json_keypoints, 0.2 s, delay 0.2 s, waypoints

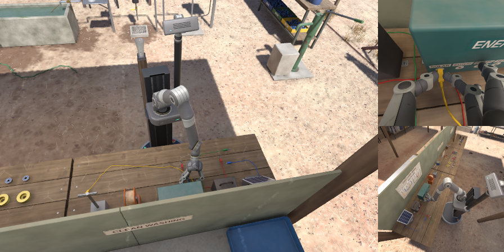R 650 67 65, 67 -22 -71, -28 -96 2, 8, tips 0 -17 174, 30 95 176, 0 14 177, -30 95 176. Camera 1230 -258 1554, -57 24 -79, 32 94 6
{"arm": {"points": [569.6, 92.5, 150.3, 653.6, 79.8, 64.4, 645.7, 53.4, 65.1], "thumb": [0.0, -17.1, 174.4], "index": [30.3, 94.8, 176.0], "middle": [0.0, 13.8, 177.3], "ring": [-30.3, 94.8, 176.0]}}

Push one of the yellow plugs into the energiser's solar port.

{"arm": {"points": [568.4, 92.2, 151.3, 652.8, 81.2, 65.1, 643.6, 50.5, 66.0], "thumb": [0.0, -20.2, 174.8], "index": [30.3, 94.9, 175.9], "middle": [0.0, 16.3, 177.9], "ring": [-30.3, 94.9, 175.9]}}
